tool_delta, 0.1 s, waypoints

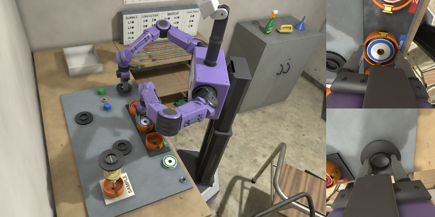R -156 1008 1265, 0 100 0, -37 0 93, 50. L -7 1004 974, 0 100 0, 93 0 36, 77. Base. Camera 1078, 6 68 73, 100 -9 0

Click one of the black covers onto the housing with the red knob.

R464544442500500500490 L491489476500500500501 B500500500
